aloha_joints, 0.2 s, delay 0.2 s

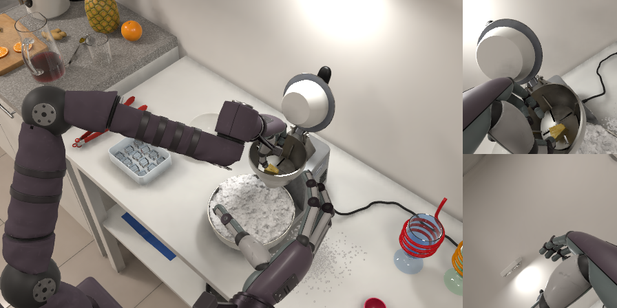R joints -9 -57 10 132 26 12 41, 336 -181 606, 59 81 1, 77 -57 29, 114, tips 15 -24 137, 21 109 141, 4 109 141, -13 110 136, -28 111 118. L joints 7 30 41 106 -83 53 80, 656 52 238, 5 1 -100, -99 -10 -5, 19, tips 15 -17 140, 15 -67 140, 6 -35 80, -9 -32 70, -22 -32 62. Torso joints 522. Camera 6 -438 1175, 47 46 -75, 68 -73 -1
[0.122, 0.521, 0.714, 1.855, -1.440, 0.927, 1.404, 0.17, 0.015, -0.017, 0.140, 0.015, -0.067, 0.140, 0.006, -0.035, 0.080, -0.009, -0.032, 0.070, -0.022, -0.032, 0.062, -0.157, -1.000, 0.182, 2.297, 0.449, 0.205, 0.718, 1.00, 0.015, -0.024, 0.137, 0.021, 0.109, 0.141, 0.004, 0.109, 0.141, -0.013, 0.110, 0.136, -0.028, 0.111, 0.118, 0.522]

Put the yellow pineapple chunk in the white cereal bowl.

[0.121, 0.536, 0.699, 1.863, -1.459, 0.917, 1.421, 0.17, 0.015, -0.017, 0.140, 0.015, -0.067, 0.141, 0.006, -0.035, 0.080, -0.009, -0.031, 0.070, -0.022, -0.032, 0.063, -0.158, -1.000, 0.182, 2.297, 0.450, 0.205, 0.718, 1.00, 0.015, -0.024, 0.137, 0.021, 0.109, 0.141, 0.004, 0.109, 0.141, -0.013, 0.110, 0.136, -0.028, 0.111, 0.118, 0.522]
